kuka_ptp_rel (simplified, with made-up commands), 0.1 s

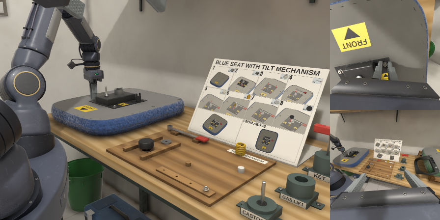R joints 28 -22 -22 100 44 95 79, 283 -345 416, 62 67 -41, 75 -66 5, 110. L joints 24 20 -43 95 6 53 130, 266 581 89, 0 0 -100, -27 96 0, 14. Torso joints 427. Base. Camera 248 -724 391, 24 93 -28, 97 -25 0

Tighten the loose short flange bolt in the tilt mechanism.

L: PTP_REL {A1 -1.72, A2 0.60, A3 -2.62, A4 0.08, A5 1.77, A6 0.19, A7 10.04}
L: GRIP(0.4)
